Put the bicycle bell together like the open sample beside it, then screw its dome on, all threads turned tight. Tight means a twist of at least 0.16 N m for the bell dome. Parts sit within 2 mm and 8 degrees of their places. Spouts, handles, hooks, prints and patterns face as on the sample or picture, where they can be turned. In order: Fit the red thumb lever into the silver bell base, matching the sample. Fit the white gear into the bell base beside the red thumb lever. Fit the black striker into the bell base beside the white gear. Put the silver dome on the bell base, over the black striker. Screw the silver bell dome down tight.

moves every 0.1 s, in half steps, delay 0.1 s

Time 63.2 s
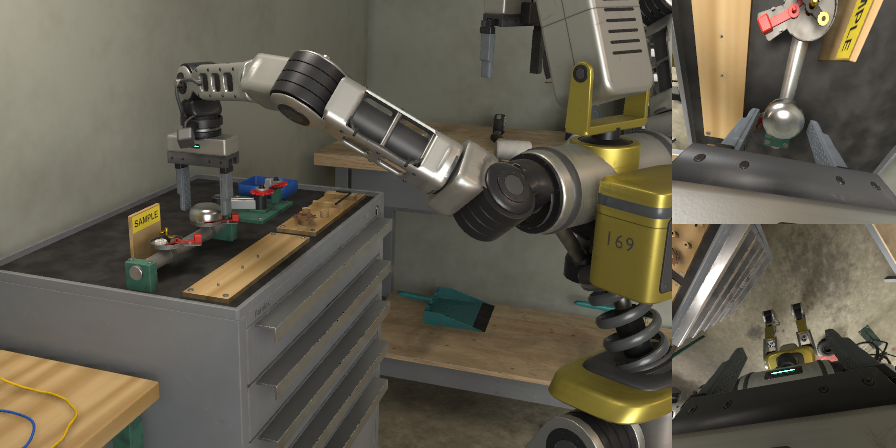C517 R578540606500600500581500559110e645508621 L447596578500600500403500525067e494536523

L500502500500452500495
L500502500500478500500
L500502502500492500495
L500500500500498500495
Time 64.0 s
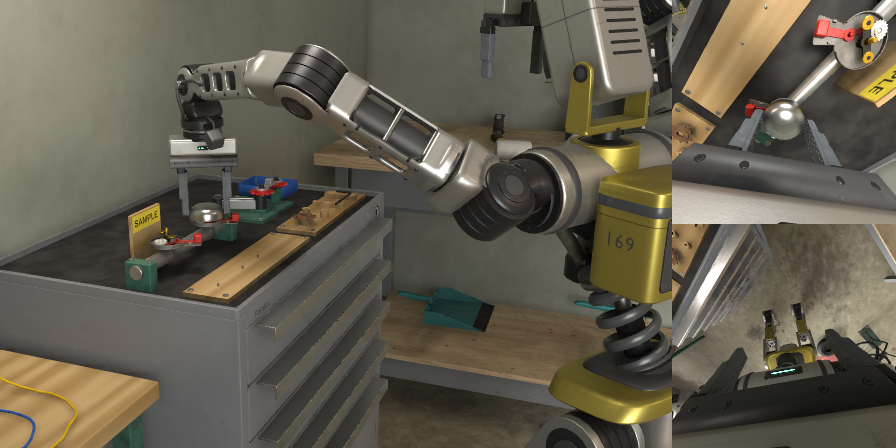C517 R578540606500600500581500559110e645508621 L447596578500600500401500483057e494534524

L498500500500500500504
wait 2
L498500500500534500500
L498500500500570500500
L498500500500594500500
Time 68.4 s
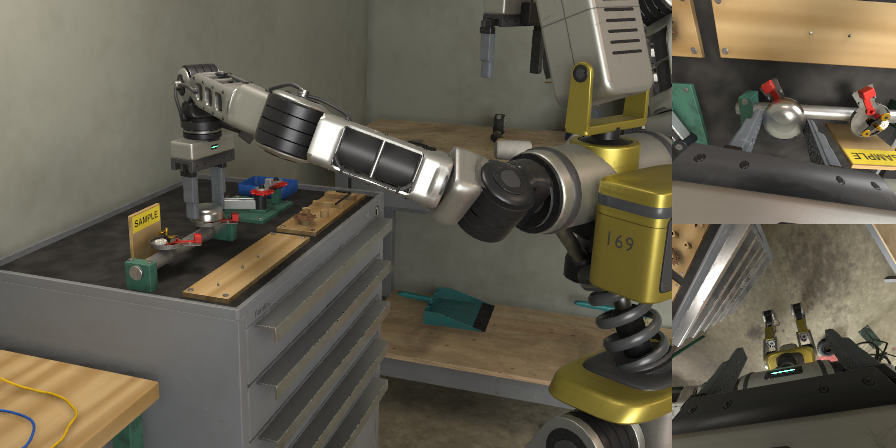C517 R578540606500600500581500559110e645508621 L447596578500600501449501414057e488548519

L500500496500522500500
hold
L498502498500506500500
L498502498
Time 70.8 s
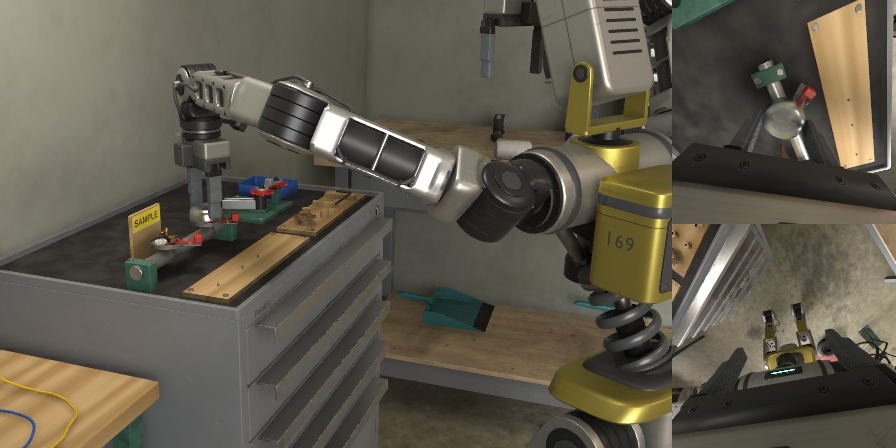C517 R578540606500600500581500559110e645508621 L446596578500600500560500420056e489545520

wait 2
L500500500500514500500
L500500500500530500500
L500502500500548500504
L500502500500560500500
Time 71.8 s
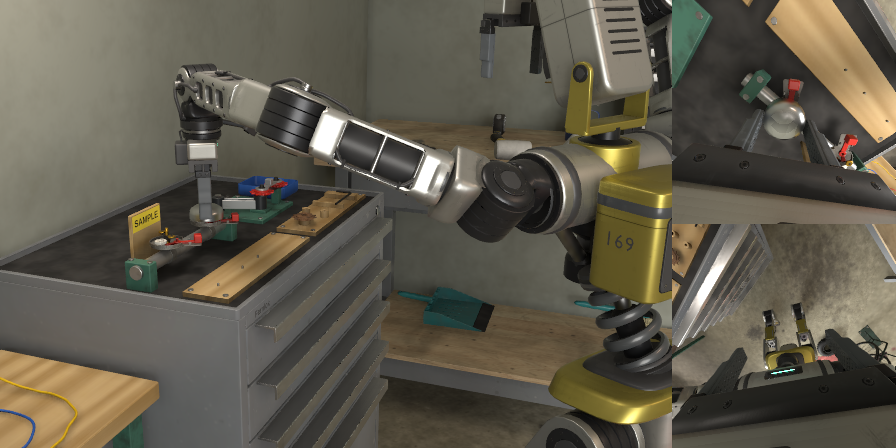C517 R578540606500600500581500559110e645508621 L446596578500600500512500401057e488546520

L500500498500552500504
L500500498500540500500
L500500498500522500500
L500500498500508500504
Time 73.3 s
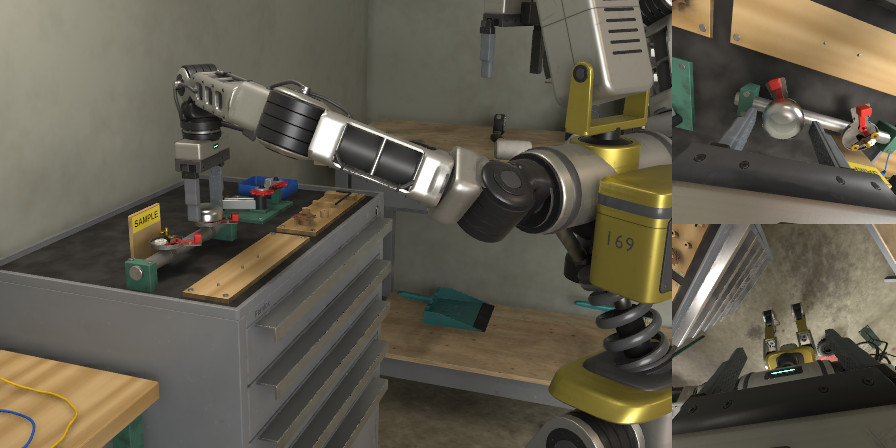C517 R578540606500600500581500559110e645508621 L447596578500600500472500404074e488547519

L502452500
L508436499
L523426496
L539430492
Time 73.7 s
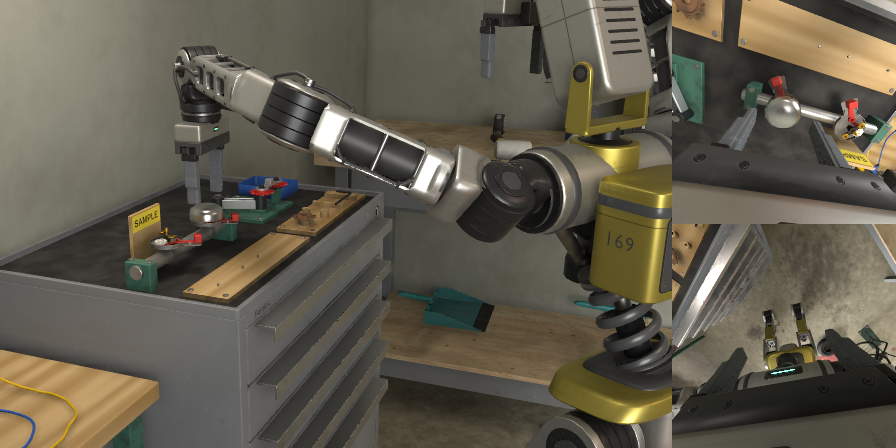C517 R578540606500600500581500559110e645508621 L447587578500600500472500404074e489543520

L555442490
L566462487
L570480485
L566492487
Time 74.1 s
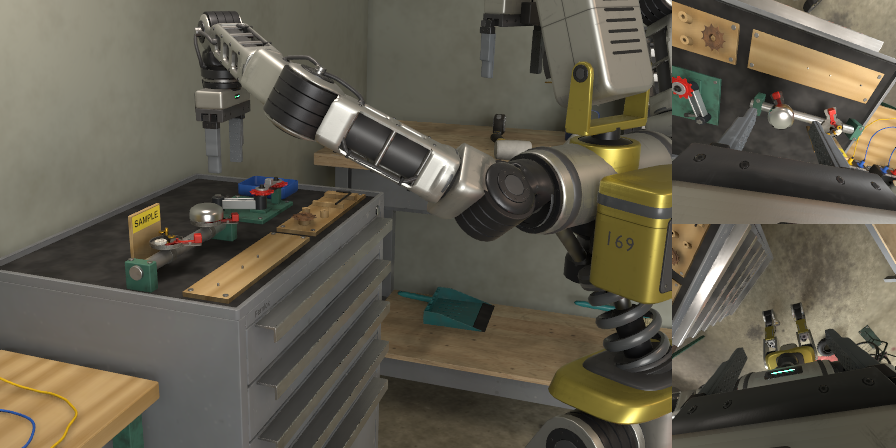C517 R578540606500600500581500559110e645508621 L458575576500600500472500404074e492539515

L555498490
L539500492
L521500496
L508500499
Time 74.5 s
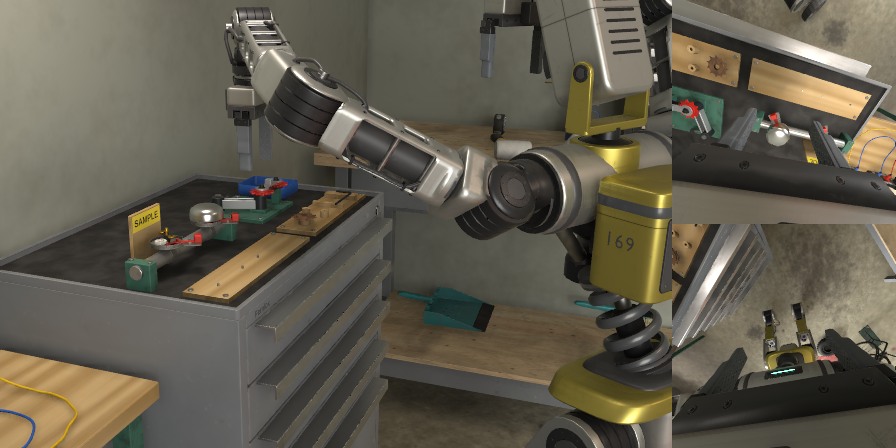C517 R578540606500600500581500559110e645508621 L470574573500600500472500404074e493539508

hold
hold
hold
L500502500
hold
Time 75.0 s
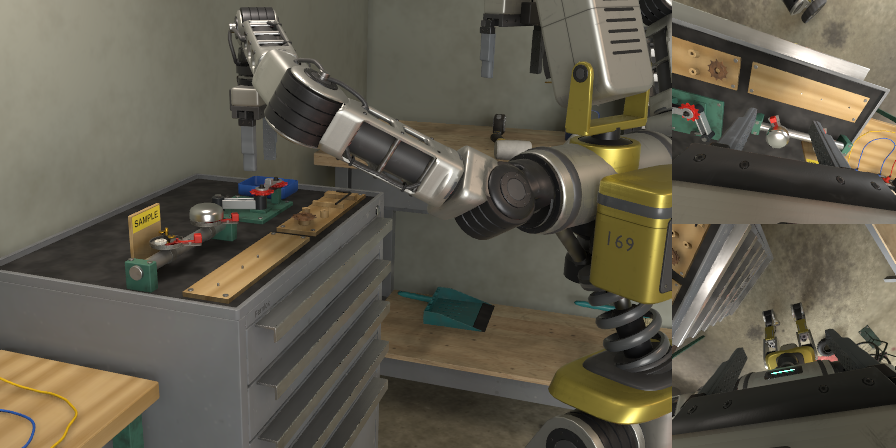C517 R578540606500600500581500559110e645508621 L471574573500600500472500404074e493539507

hold
hold
hold
hold
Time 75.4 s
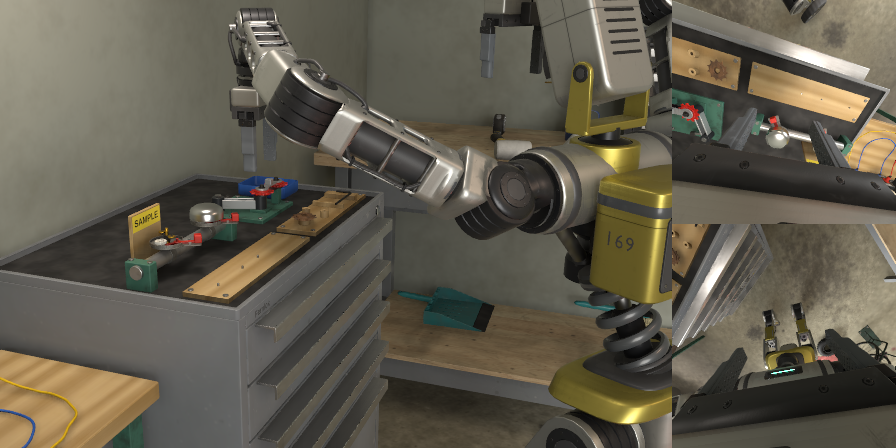C517 R578540606500600500581500559110e645508621 L471574573500600500472500404074e493539507

hold
hold
hold
hold
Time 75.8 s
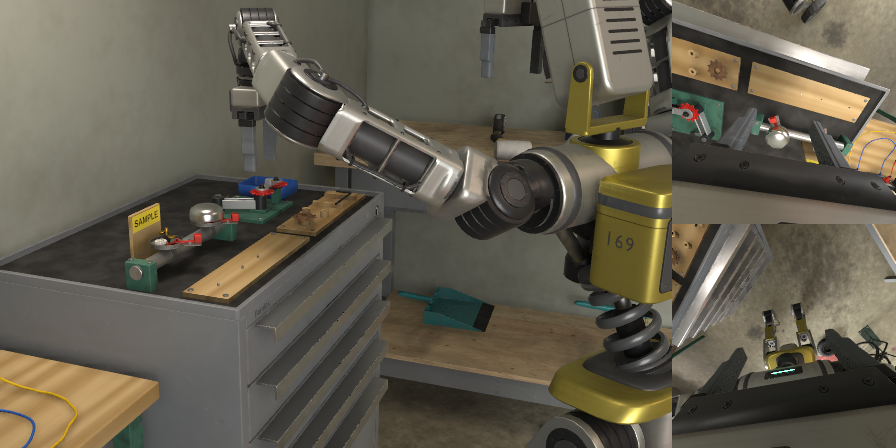C517 R578540606500600500581500559110e645508621 L471574573500600500472500404074e493539507

done
